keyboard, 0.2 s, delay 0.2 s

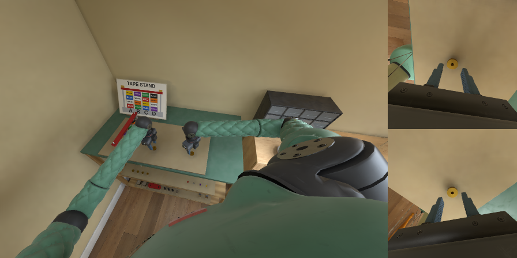R -12 730 435, 0 100 0, 69 1 73, 44. L -275 733 476, -1 100 0, 25 0 97, 43. Base. Camera 1617, 0 77 64, 100 0 0

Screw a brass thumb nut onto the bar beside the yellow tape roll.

L> f12 w1
